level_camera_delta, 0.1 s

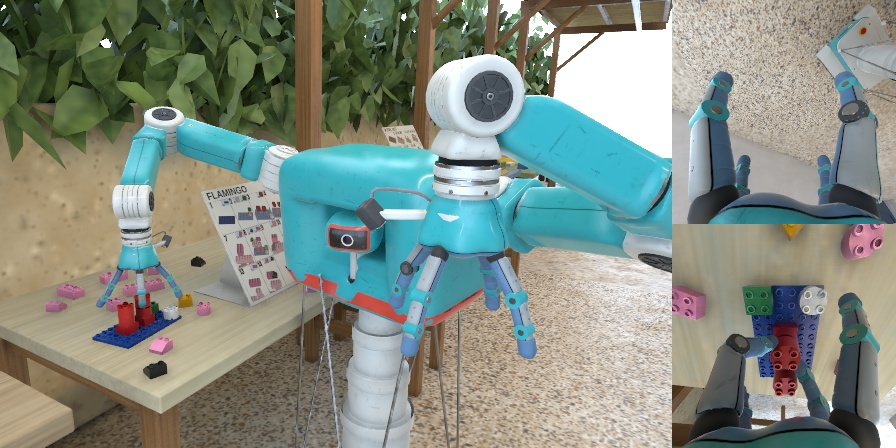R -411 420 1012, 0 100 2, 38 2 -92, 25, tips 0 -18 122, 76 0 122, 0 20 122, -81 0 120. L 121 209 459, 0 100 0, -70 0 72, 126, tips 0 73 123, 73 0 123, 0 -73 123, -73 0 123. Base. Camera 482, 0 24 97, 100 -1 0

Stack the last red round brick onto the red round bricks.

R501504501500500500485t500524485i500500500m500465476r497500498 L500500500 B500500500
